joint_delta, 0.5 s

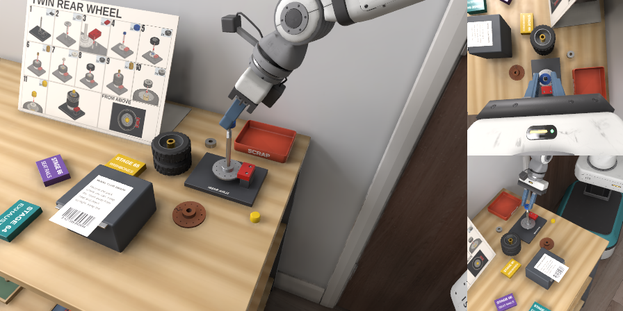R joints 21 19 102 9 32 164, 630 -205 161, 46 -10 -88, -20 -98 0, 23. Torso joints 317. Camera 553 304 492, 10 -77 -63, -99 -17 4

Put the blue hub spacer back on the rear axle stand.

R500510511506479493477
